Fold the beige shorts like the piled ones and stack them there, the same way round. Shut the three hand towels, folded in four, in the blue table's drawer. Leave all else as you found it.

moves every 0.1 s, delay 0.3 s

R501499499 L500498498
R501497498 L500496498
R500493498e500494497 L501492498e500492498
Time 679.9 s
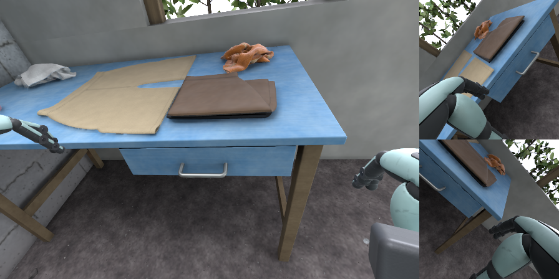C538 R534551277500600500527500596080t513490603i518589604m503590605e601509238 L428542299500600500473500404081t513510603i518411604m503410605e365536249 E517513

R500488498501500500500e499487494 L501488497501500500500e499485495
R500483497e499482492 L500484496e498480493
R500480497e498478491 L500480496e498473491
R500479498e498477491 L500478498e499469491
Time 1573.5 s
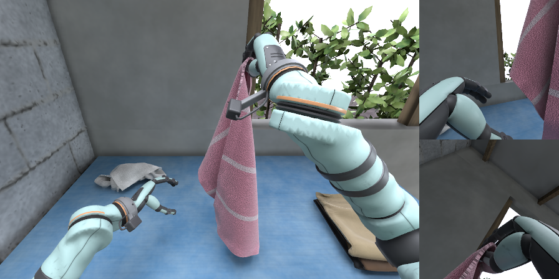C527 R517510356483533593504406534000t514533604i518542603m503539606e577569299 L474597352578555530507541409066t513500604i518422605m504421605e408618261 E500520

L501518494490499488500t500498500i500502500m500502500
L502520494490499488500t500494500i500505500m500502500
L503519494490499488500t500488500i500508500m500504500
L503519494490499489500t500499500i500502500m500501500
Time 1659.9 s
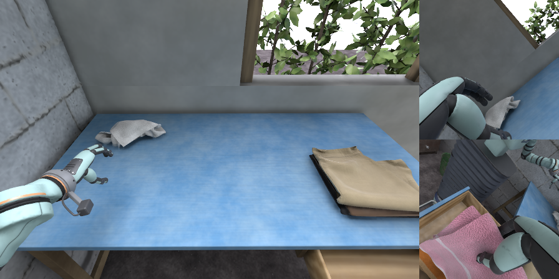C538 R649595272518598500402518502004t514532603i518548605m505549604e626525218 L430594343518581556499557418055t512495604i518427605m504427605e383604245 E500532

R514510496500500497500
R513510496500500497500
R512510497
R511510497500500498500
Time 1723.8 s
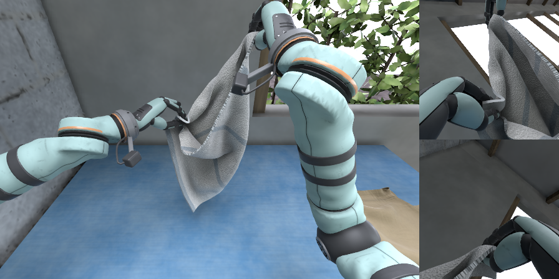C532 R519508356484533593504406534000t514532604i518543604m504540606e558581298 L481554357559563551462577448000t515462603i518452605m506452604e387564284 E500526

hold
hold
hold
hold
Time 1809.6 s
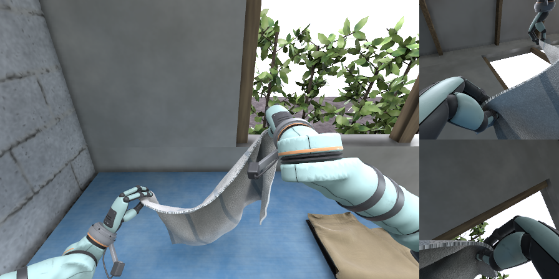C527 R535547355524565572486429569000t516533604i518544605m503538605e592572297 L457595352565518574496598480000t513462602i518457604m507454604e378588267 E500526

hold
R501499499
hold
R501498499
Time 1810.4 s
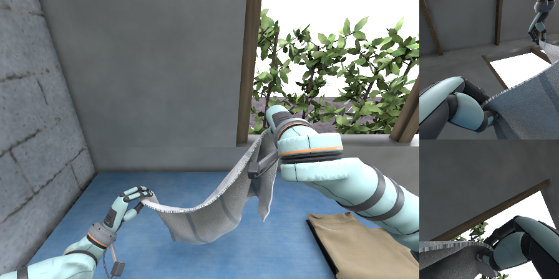C527 R535547355524565572486429569000t516533604i518544605m503538605e592572297 L457595352565518574496598480000t513462602i518457604m507454604e378588268 E500526

Le508527485
L501498498e513535480
Le516535480
Le518533483
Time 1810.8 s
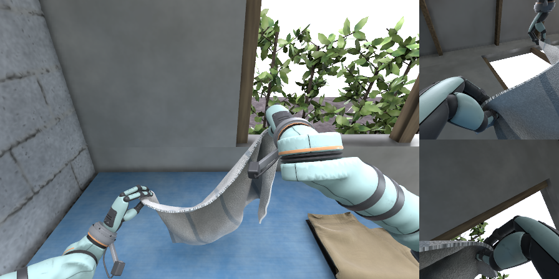C527 R535547355524565572486429569000t516533604i518544605m503538605e592572297 L458595352565518574496598480000t513462602i518457604m507454604e379594264 E500526

L500499499e519529486
Le519525488
Le519520490
L500498499e513513494
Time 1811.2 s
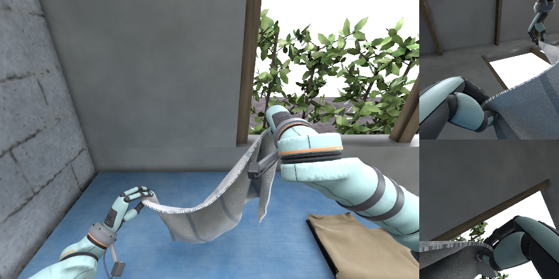C527 R535547355524565572486429569000t516533604i518544605m503538605e592572297 L458595352565518574496598480000t513462602i518457604m507454604e386608256 E500526

hold
hold
hold
hold
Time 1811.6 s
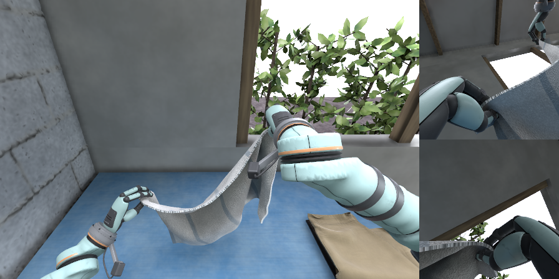C527 R535547355524565572486429569000t516533604i518544605m503538605e592572297 L457595352565518574496598480000t513462602i518457604m507454604e391614253 E500526

hold
hold
hold
hold
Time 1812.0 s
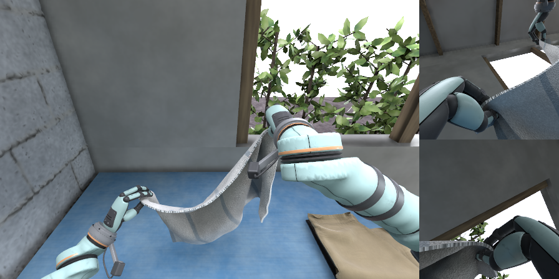C527 R535547355524565572486429569000t516533604i518544605m503538605e592572297 L457595352565518574496598480000t513462602i518457604m507454604e391614253 E500526

hold
hold
hold
hold
hold
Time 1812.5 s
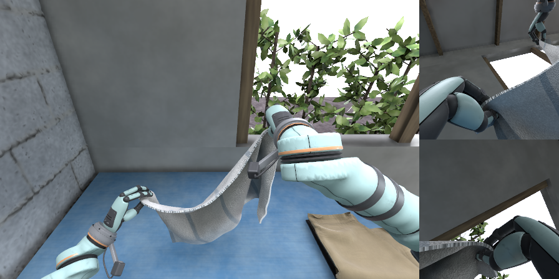C527 R535547355524565572486429569000t516533604i518544605m503538605e592572297 L457595352565518574496598480000t513462602i518457604m507454604e391614253 E500526

hold
R503500498501500501500 L500495499499499500500
R505503498501500502500 L498491499498498501500
R507505497501499503500 L497488499496497502500
R509506497502499504500 L497484499495495502500
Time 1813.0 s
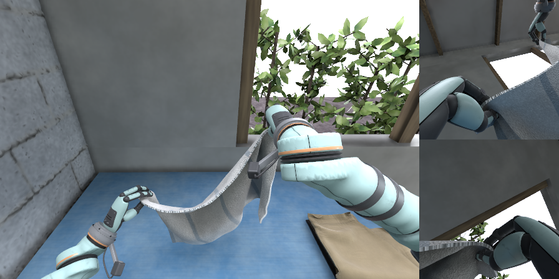C527 R536547355524565572486429569000t516533604i518544605m503538605e592573297 L457594352565518574496598480000t513462602i518457604m507454604e392614253 E500526

R510507498502499504500 L497482500494495501500
R509508497502499504500 L496482500494495501500
R509508497502499504500 L496483500495495502500
R509507498502499504500 L496483500495495502500
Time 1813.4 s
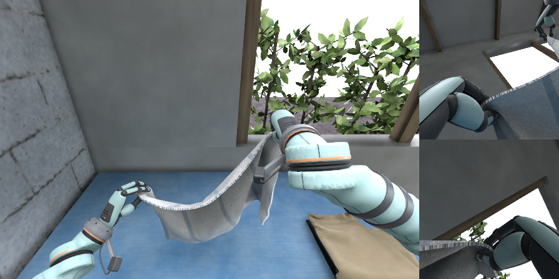C527 R539550354520564574489426567000t516533604i518544605m503538605e597575293 L456589352560524576496596473000t513462602i518457604m507454604e393616251 E500526

R509507498502499504500 L496482500494495501500
R509508498502498504500i498474484 L495482499494495501500
R510507497502499504500 L495483499495495502500
R509507497502499504500 L496483500495495502500
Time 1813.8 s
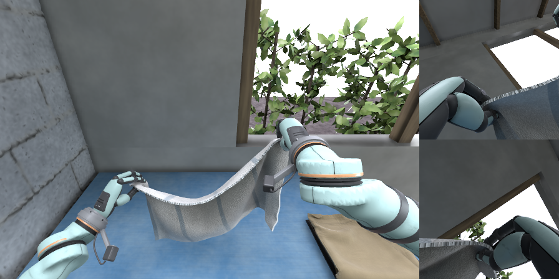C527 R542554354515563576492424564000t516533604i518545605m503538605e603578288 L453583353554532578496593464000t513462602i518457604m507454604e398619252 E500526

R509508498502499504500e513502486 L496483500494495501500
R509508498502499504500 L495482500494495501500
R509507497502499504500 L495482500495495502500
R509507497502499504500 L496483500495495502500
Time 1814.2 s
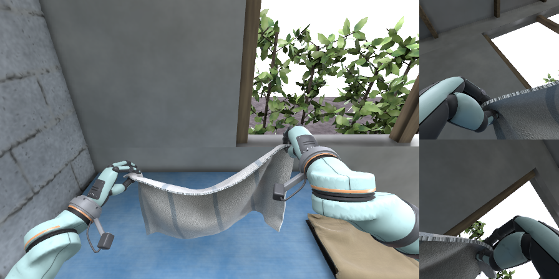C527 R546558353510561578495422562000t516533604i518544605m503538605e608580282 L451576354547540578496590456000t513462602i518457604m507454604e402620256 E500526

R508508497502499504500 L496483500494495501500
R508507498502499503500 L496484500494495501500
R507505498502499502500 L496486499496496501500
R504503498501499502500 L497490499497497501500
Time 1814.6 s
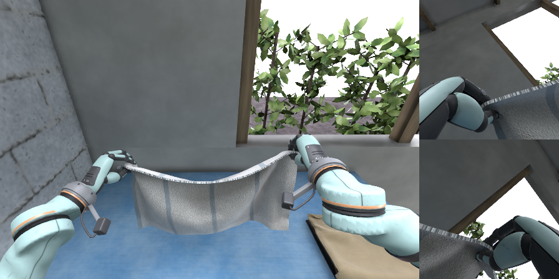C527 R550562353505559580499420560000t516533604i518544605m503538605e613583275 L449569354540548578498586448000t513462602i518457604m507454604e404618263 E500526

R502500498501500501500
hold
hold
hold
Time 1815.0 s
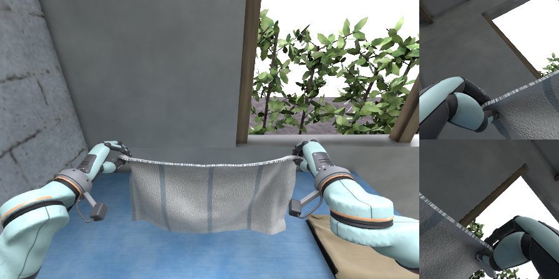C527 R552565353502558582501418558000t516533604i518544605m503538605e615583272 L447565355536553577500582443000t513462602i518457604m507454604e404616267 E500526

hold
R499499499
hold
R499498499 L499499499
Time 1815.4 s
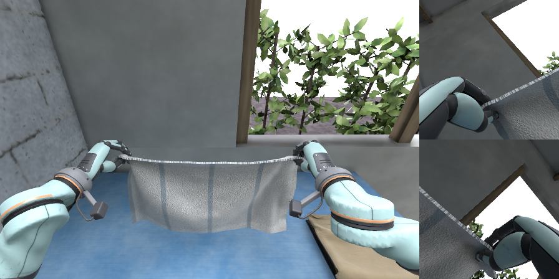C527 R552565352502557582501418557000t516533604i518544605m503538605e615584272 L447565355535553577500582443000t513462602i518457604m507454604e404616267 E500526

hold
hold
hold
hold
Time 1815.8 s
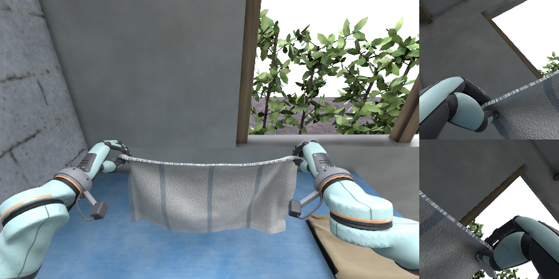C527 R552565353502557582501418557000t516533604i518544605m503538605e614584272 L447565355536553577499582443000t513462602i518457604m507454604e404616267 E500526

R500502499e495515500 L500502499e500503502
R500510499e485540500 L500509500e498510502
R500518500e478556501 L500518500e496517502
R500523501500500500500e476560500 L500523500e496522501
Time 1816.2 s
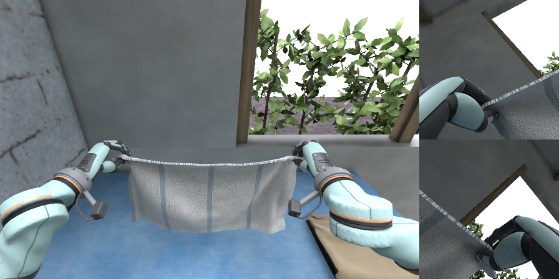C527 R552565353502557582501418557000t516533604i518544605m503538605e613586272 L447565355536553577500582443000t513462602i518457604m507454604e404616267 E500526

R500525500e475558499 L499525500499500500500e497523500
R499522499e477550500 L499522499e497522501
R500518498e481541503 L500518498e497521503
R500517498e482538504 L500517498e497520504
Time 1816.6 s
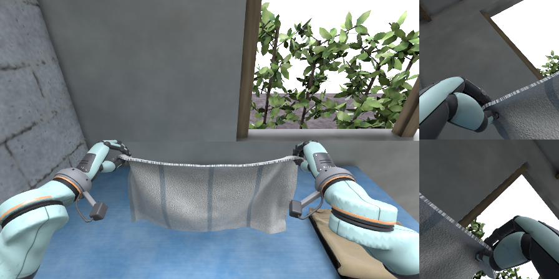C528 R552566350501558581501419558000t516533604i518544605m503538605e604603268 L447566352535554576499582443000t513462602i518457604m507454604e402617264 E500526

R500518498e480539503 L500518498e497521504
R500518499e477540504 L500517499e497521504
R500514498e474538506 L500514499501500500500e496519507
R500508498e472533510 L500508498e495515509
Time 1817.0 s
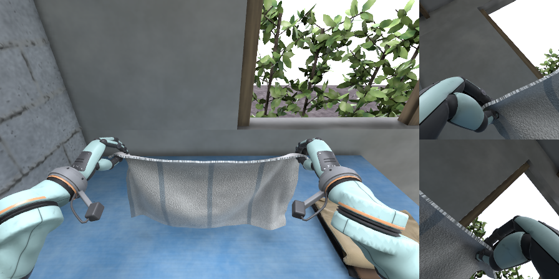C530 R552565346502558581501419558000t516533604i517544605m503538605e595611265 L447566348535554576499582442000t513462602i518457604m507454604e401616261 E500526

R500501498e476521507 L500501497e497507507
Re487507501 L500497497e499501502
R500497497 Le500498499
hold
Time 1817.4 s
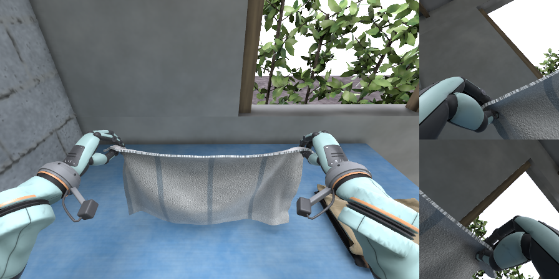C532 R552562341502558581501419558000t516533604i517544605m503538605e584615264 L447562343535554577499582443000t513462602i518457604m507454604e399613260 E500526

hold
hold
E500504
E500515
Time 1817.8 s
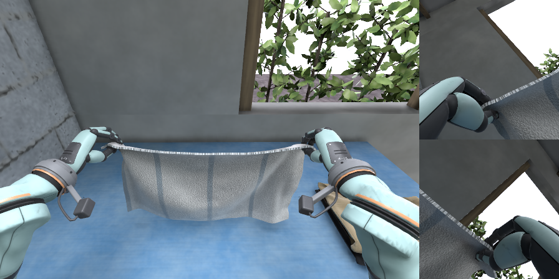C532 R552561341502558582501418558000t516533604i517544605m503538605e583615264 L447561343535553577499582443000t513462602i518457604m507454604e399613260 E500526

E500525
E500523
hold
hold
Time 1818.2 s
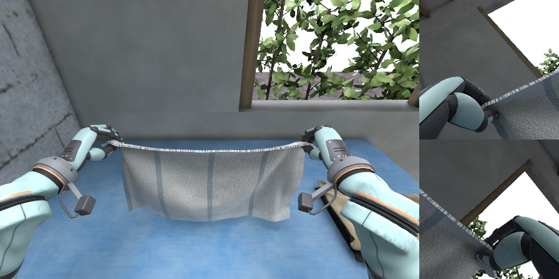C534 R552560341502558582501418558000t516533604i517544605m503538605e583614264 L447561343535554577499582443000t513462602i518457604m507454604e399612260 E500528

hold
hold
hold
hold
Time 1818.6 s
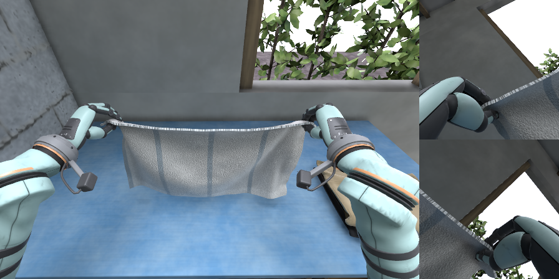C538 R552559342502558582501418558000t516533604i517544605m503538605e583613265 L447559344536554577499582443000t513462602i518457604m507454604e399611261 E500531

hold
hold
hold
hold
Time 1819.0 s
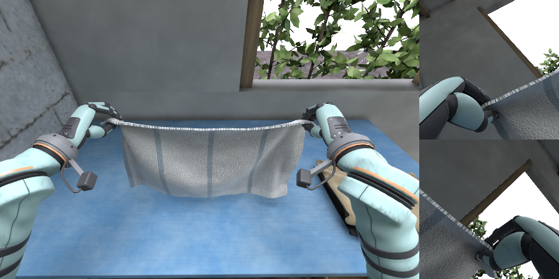C538 R552559342502558582501418558000t516533604i517544605m503538605e583613265 L447559344536554577499582443000t513462602i518457604m507454604e399611261 E500531

hold
hold
hold
hold
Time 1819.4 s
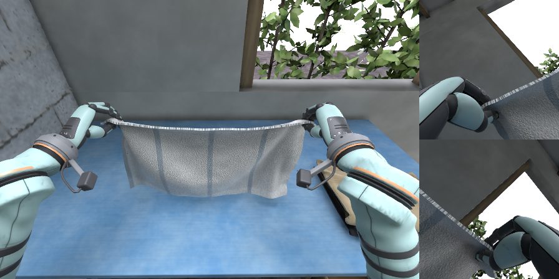C538 R552559342502558582501418558000t516533604i517544605m503538605e583613265 L447559344536554577499582443000t513462602i518457604m507454604e399611260 E500531

hold
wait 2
B497500500
B489500500
B478500500
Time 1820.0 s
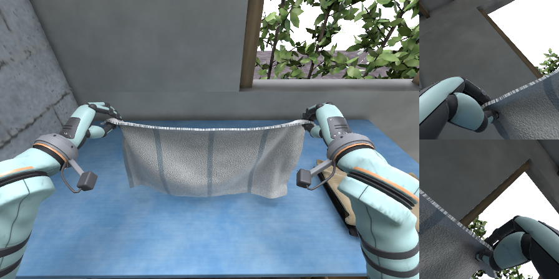C538 R552559342502558582501418558000t516533604i517544605m503538605e583613265 L447559344536554577499582443000t513462602i518457604m507454604e399611260 E500531

B466500501
B455500501
B446500501
R500498497 B441501501
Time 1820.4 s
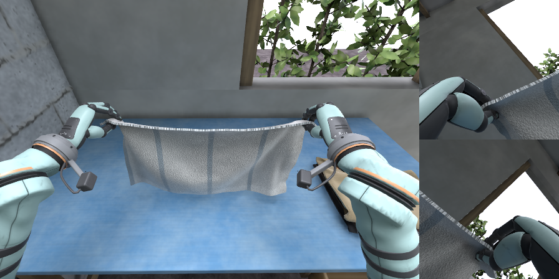C538 R552559341502558581501419558000t516533604i517544605m503538605e583613260 L447560343536554576499582443000t513462602i518457604m507454604e399610255 E500531

B438501501
B438500501
B440500501
B445500501
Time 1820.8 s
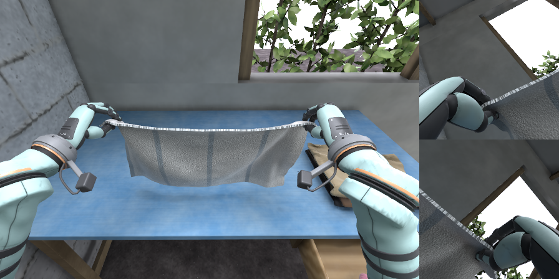C538 R552559341502558582501418558000t516533604i517544605m503538605e583613261 L447559343535553577499582443000t513462602i518457604m507454604e399611257 E500531

B452500501
B462501501
B473501500
B486500500
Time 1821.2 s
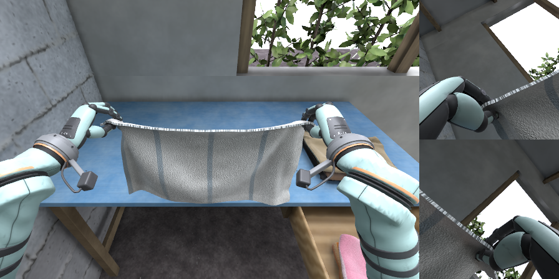C538 R552559342502558582501418558000t516533604i517544605m503538605e583613264 L447559344536553577499582443000t513462602i518457604m507454604e399611259 E500531

hold
hold
hold
hold
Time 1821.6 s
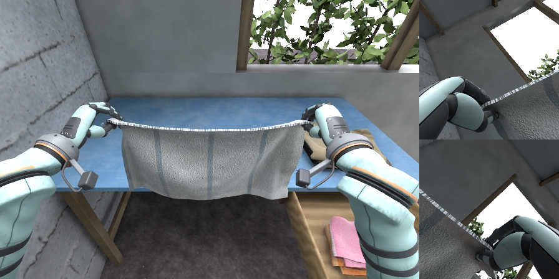C538 R552559343502558582501418558000t516533604i517544605m503538605e584613267 L447559345536553577499582443000t513462602i518457604m507454604e400611263 E500531

hold
hold
hold
hold
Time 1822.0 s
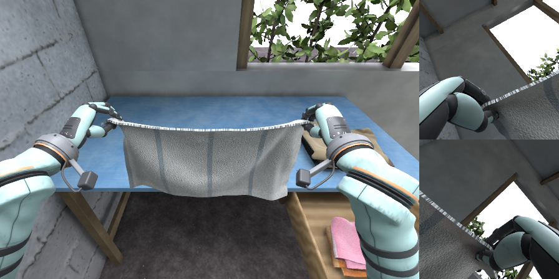C538 R552559342502558581501418558000t516533604i517545605m503538605e583613264 L447559344536554577499582443000t513462602i518457604m507454604e399611260 E500531

hold
hold
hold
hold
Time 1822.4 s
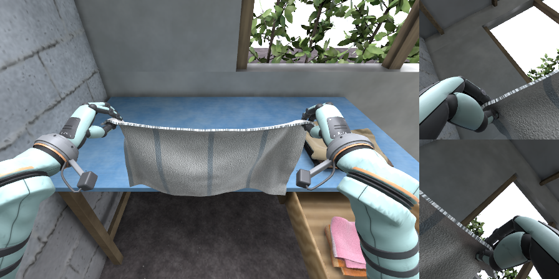C538 R552559342502558581501418558000t516533604i517545605m503538605e583613264 L447559344536554577499582443000t513462602i518457604m507454604e399611260 E500531

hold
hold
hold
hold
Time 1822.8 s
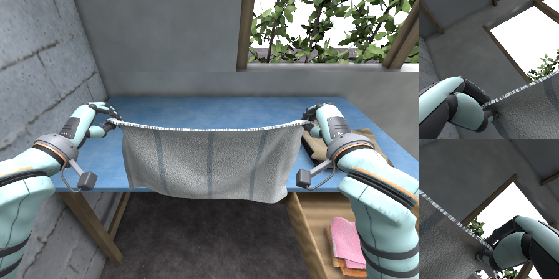C538 R552559342502558582501418558000t516533604i517545605m503538605e583613265 L447559344536554577499582443000t513462602i518457604m507454604e399611261 E500531

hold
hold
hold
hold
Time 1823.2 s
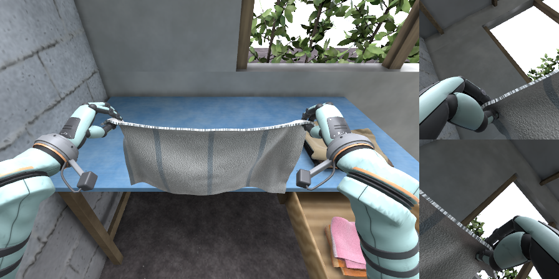C538 R552559342502558582501418558000t516533604i517545605m503538605e583613265 L447559344536554577499582443000t513462602i518457604m507454604e399611260 E500531

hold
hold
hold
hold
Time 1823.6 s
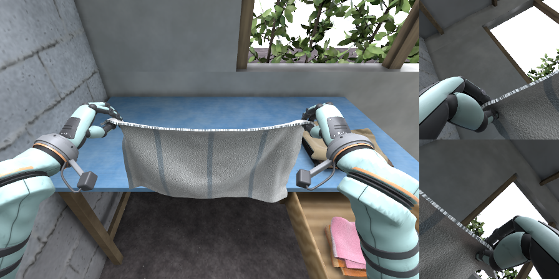C538 R552559342502558582501418558000t516533604i517545605m503538605e583613265 L447559344536554577499582443000t513462602i518457604m507454604e399611260 E500531

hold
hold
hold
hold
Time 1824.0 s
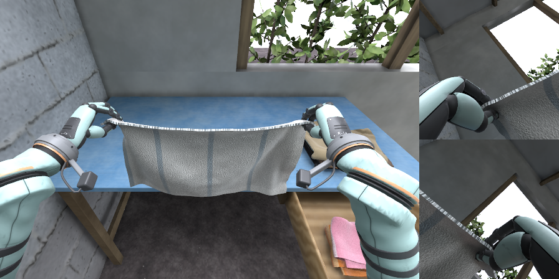C538 R552559342502558582501418558000t516533604i517545605m503538605e583613265 L447559344536554577499582443000t513462602i518457604m507454604e399611260 E500531

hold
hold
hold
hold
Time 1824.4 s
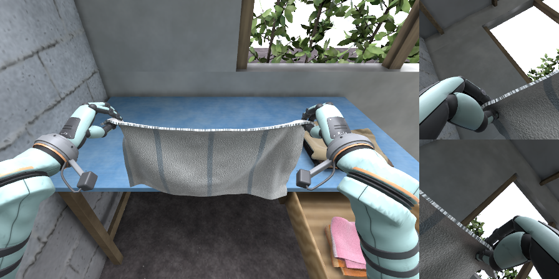C538 R552559342502558582501418558000t516533604i517545605m503538605e583613265 L447559344536554577499582443000t513462602i518457604m507454604e399611260 E500531

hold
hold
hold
R502504499 L500504500
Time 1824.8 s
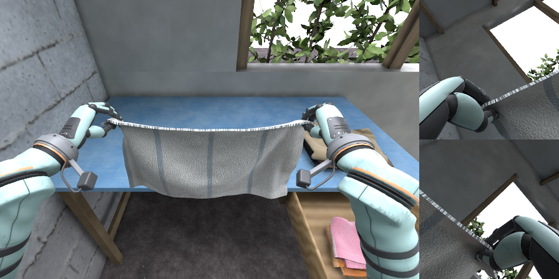C538 R552559342502558582501418558000t516533604i517545605m503538605e583613265 L447559344536554577499582443000t513462602i518457604m507454604e399611260 E500531

R503511500500499501500 L500511501
R504519500 L501518501500501500500
R505523500501498502500 L501523502
R505524500501498502500 L500524502
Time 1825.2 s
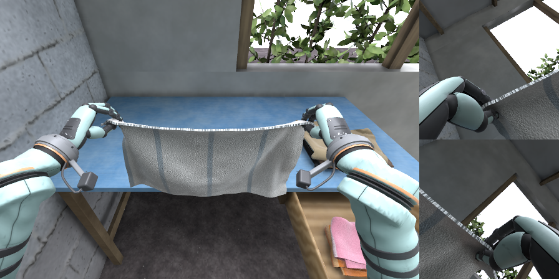C538 R552561342501558582501418558000t516533604i517545605m503538605e584614262 L447561344536554577499582443000t513462602i518457604m507454604e400612258 E500531

R504525501501498502500 L500524502
R502525501 L500525502
R500525500500500500500 L500525501
R499524500 L500524500
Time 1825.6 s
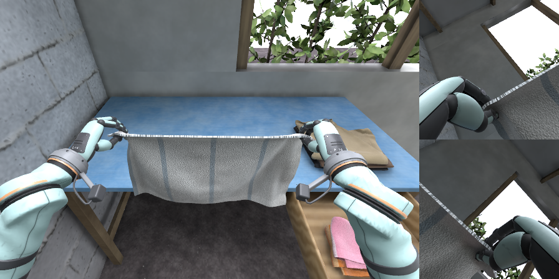C538 R554572343498557582502418557000t516533604i517545605m503538605e587618251 L447572346536553576499582443000t513462602i518457604m507454604e401616251 E500531

R500522501e501504486 L500522500499501500500
R501519503e502502490 L500519502
R501515506 L500515506
R500512512 L500512512
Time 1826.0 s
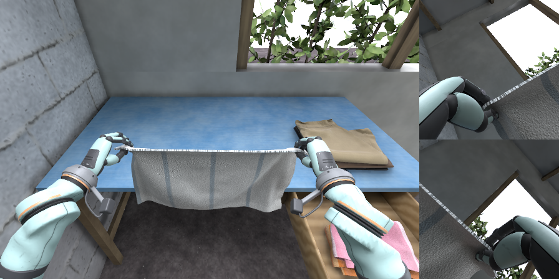C538 R554583343497557582502418557000t516533604i517545605m503538605e587621243 L447583347536554576499582443000t513462602i518457604m507454604e403619245 E500531

R500510518 L500510518
R501508520 L500508520
R501508520499500500500 L500508520
R501507520498500500500 L500507520499500500500
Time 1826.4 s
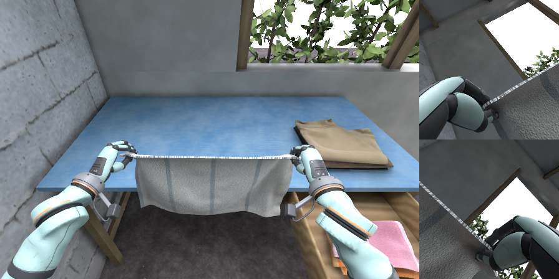C538 R554590348497557582502418557000t516533604i517545605m503538605e585621243 L447590351537554576498582442000t513462602i518457604m507454604e404619246 E500531

R500506520 L500506520498500500500
R500506521498500500500 L500506521498499501500
R500506521 L500506522498499500500
R501506521498500500500 L500506521498500500500
